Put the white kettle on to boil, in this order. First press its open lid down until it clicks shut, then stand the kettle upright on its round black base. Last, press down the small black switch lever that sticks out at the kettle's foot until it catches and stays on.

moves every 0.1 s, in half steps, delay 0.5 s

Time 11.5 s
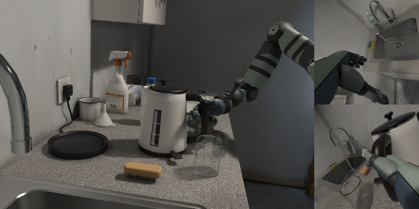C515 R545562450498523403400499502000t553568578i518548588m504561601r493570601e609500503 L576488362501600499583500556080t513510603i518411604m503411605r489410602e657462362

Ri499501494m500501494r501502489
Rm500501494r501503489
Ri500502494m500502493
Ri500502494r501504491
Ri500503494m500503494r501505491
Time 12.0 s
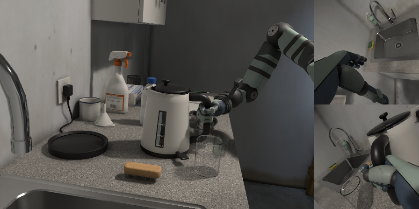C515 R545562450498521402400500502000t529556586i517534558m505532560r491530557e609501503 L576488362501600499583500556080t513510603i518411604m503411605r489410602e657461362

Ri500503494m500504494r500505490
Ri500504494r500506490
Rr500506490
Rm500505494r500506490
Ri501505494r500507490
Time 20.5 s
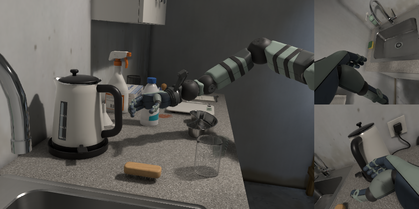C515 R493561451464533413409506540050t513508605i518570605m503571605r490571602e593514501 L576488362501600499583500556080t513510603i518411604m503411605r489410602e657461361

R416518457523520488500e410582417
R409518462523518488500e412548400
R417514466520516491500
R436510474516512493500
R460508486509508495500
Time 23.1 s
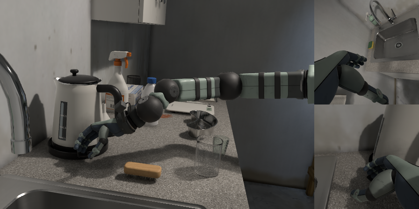C515 R459581424450570450429500571050t513508605i518570605m503571605r491570602e560541468 L576488362501600499583500556080t513510603i518411604m503411605r489410602e657462362

R503510500t500489500i500510500m500511500r496522499
R502498501t500490499i500509499m500511500r496522497
R502482501i500506499r495521496
R506458499r494517495
R512434492r497506498e497484500
R529422480r502493502e498488499
R544422471r504489504e497484503
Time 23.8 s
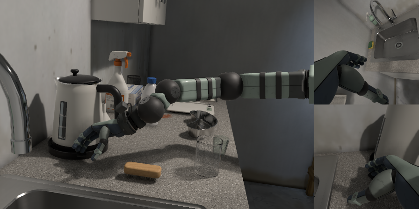C515 R460581423450570450429500571078t513494604i518585605m503585606r491582603e559541468 L577488362501600499583500556080t513510603i518411604m503411605r489410602e657462362

R551424469e497472497
R547430471r501496501e495470491
R539444478e495474491
R530460483e496480489
R516478490
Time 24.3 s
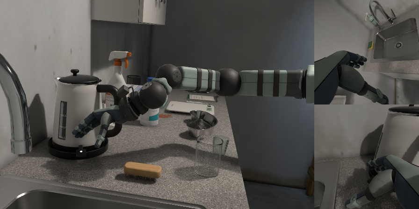C515 R462569422450571450429500571081t513490603i518589604m503590605r486599599e559538468 L576488362501600499583500556080t513510603i518411604m503411605r489410602e657462362

R508492496502500501500
hold
hold
hold
hold
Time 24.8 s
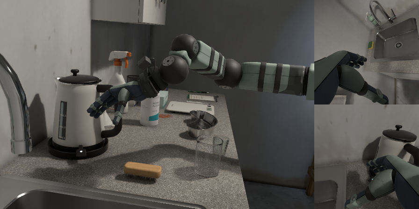C515 R473552414450571450429500571081t513490603i518589604m503590605r489590602e558530467 L576488362501600499583500556080t513510603i518411604m503411605r489410602e657461362

hold
hold
hold
hold
hold
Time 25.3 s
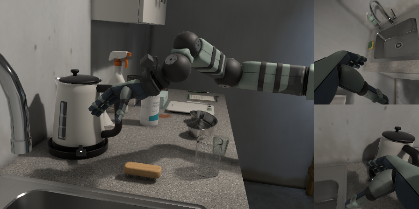C515 R473552414450571450429500571081t513490603i518589604m503590605r489590602e558530467 L576488362501600499583500556080t513510603i518411604m503411605r489410602e657461362

hold
hold
hold
hold
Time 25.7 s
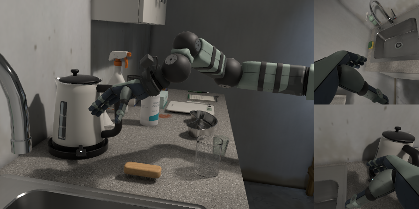C515 R473552414450571450429500571081t513490603i518589604m503590605r489590602e558530467 L576488362501600499583500556080t513510603i518411604m503411605r489410602e657461362

hold
hold
hold
hold
hold
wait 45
done
